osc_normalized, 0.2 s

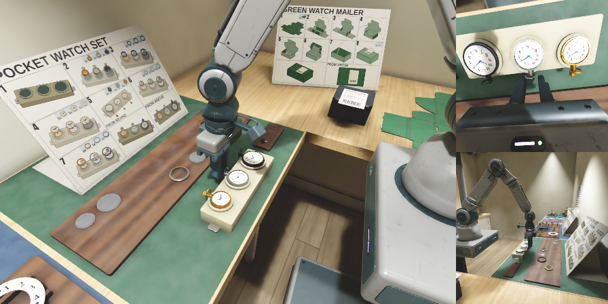R 494 63 45, 0 0 -100, 12 99 0, 22. Base. Camera 301 467 468, 31 -71 -64, -91 -41 2

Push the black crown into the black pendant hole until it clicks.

[-0.004, -0.006, 0.082, 0.000, 0.000, 0.000, 0.59, 0.000, 0.000, 0.001]
